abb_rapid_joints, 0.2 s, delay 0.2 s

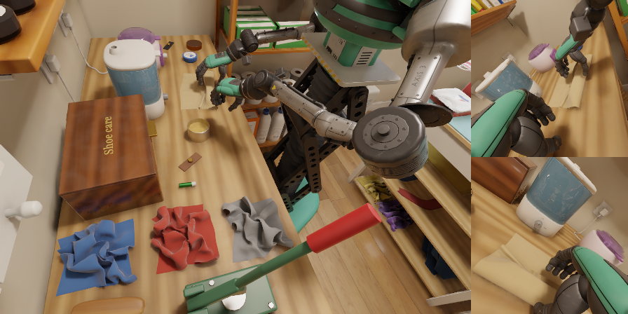R joints -31 14 -5 120 -9 -41 24, 354 -230 45, 21 -2 -98, 97 -8 21, 54, tips 15 12 124, 21 81 126, 4 81 125, -12 82 121, -28 83 109. L joints 45 46 -90 119 13 -34 43, 329 -23 102, 14 -19 -97, -56 79 -24, 24, tips 15 -27 125, 21 -67 126, 4 -67 125, -13 -67 122, -27 -69 109. Torso joints 439. Base. Camera 492 596 614, -21 -59 -78, -97 22 10
T_ROB_R: MoveAbsJ [-30.9,13.6,-4.5,120.1,-8.9,-41.4,24.1], vmax, fine, tool0;
T_ROB_R: g_MoveTo 54.2;
T_ROB_R: Set_thumb [15.1,12.2,124.5];
T_ROB_R: Set_index [21.3,81.3,125.6];
T_ROB_R: Set_middle [4.1,81.5,125.2];
T_ROB_R: Set_ring [-12.4,81.7,121.5];
T_ROB_R: Set_little [-27.8,83.4,109.3];
T_ROB_L: MoveAbsJ [45.1,45.9,-90.4,118.7,12.8,-33.8,43.4], vmax, fine, tool0;
T_ROB_L: g_MoveTo 24.1;
T_ROB_L: Set_thumb [15.1,-27.5,124.8];
T_ROB_L: Set_index [20.6,-66.6,125.7];
T_ROB_L: Set_middle [4.0,-66.6,125.2];
T_ROB_L: Set_ring [-12.6,-66.8,121.6];
T_ROB_L: Set_little [-27.3,-68.8,109.3];
Set_torso [439.5];
Set_base [0.0,0.0,0.0];

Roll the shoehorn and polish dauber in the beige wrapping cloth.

T_ROB_R: MoveAbsJ [-30.9,13.0,-4.9,116.5,-10.2,-38.0,25.0], vmax, fine, tool0;
T_ROB_R: g_MoveTo 54.5;
T_ROB_R: Set_thumb [15.1,12.1,124.5];
T_ROB_R: Set_index [21.3,81.4,125.6];
T_ROB_R: Set_middle [4.1,81.8,125.2];
T_ROB_R: Set_ring [-12.3,81.8,121.5];
T_ROB_R: Set_little [-27.8,83.6,109.3];
T_ROB_L: MoveAbsJ [45.2,46.0,-90.4,118.8,12.9,-33.9,43.4], vmax, fine, tool0;
T_ROB_L: g_MoveTo 24.0;
T_ROB_L: Set_thumb [15.0,-27.6,124.8];
T_ROB_L: Set_index [21.2,-66.9,125.1];
T_ROB_L: Set_middle [4.1,-66.6,125.3];
T_ROB_L: Set_ring [-12.6,-66.4,121.3];
T_ROB_L: Set_little [-27.3,-68.9,109.3];
Set_base [0.1,-0.1,0.0];
